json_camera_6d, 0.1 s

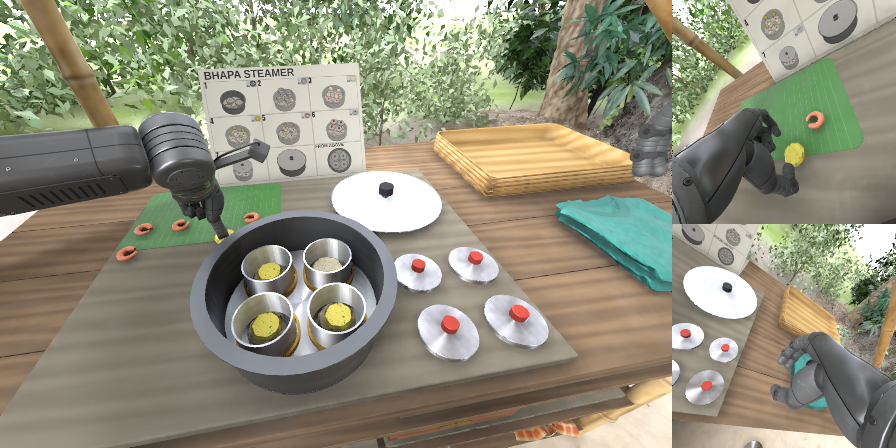R 348 -50 272, 1 78 62, 6 -62 78, 33, tips 15 23 124, 23 71 125, 7 71 125, -10 40 66, -21 39 59. L -227 4 521, 1 78 62, 49 54 -69, 29, tips 16 -16 107, 16 -77 107, 6 -43 74, -10 -40 66, -21 -39 59. Base. Camera 380, -1 -78 -63
{"right": {"position": [0.348, -0.050, 0.272], "rotation": [-0.998, -0.028, 0.058, 0.063, -0.624, 0.779], "gripper": 0.033, "thumb": [0.015, 0.023, 0.124], "index": [0.023, 0.071, 0.125], "middle": [0.007, 0.071, 0.125], "ring": [-0.010, 0.040, 0.066], "little": [-0.021, 0.039, 0.059]}, "left": {"position": [-0.227, 0.004, 0.521], "rotation": [0.874, -0.313, 0.372, 0.486, 0.541, -0.687], "gripper": 0.029, "thumb": [0.016, -0.016, 0.107], "index": [0.016, -0.077, 0.107], "middle": [0.006, -0.043, 0.074], "ring": [-0.010, -0.040, 0.066], "little": [-0.021, -0.039, 0.059]}, "base": [0.000, 0.000, 0.000]}

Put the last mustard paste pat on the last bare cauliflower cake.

{"right": {"position": [0.348, -0.049, 0.271], "rotation": [-0.998, -0.028, 0.058, 0.063, -0.624, 0.779], "gripper": 0.033, "thumb": [0.015, 0.022, 0.124], "index": [0.023, 0.071, 0.125], "middle": [0.007, 0.071, 0.125], "ring": [-0.010, 0.040, 0.067], "little": [-0.021, 0.039, 0.059]}, "left": {"position": [-0.226, 0.005, 0.522], "rotation": [0.874, -0.315, 0.370, 0.486, 0.544, -0.684], "gripper": 0.029, "thumb": [0.015, -0.016, 0.106], "index": [0.016, -0.077, 0.107], "middle": [0.007, -0.043, 0.073], "ring": [-0.010, -0.040, 0.066], "little": [-0.021, -0.039, 0.059]}, "base": [0.000, 0.000, 0.000]}
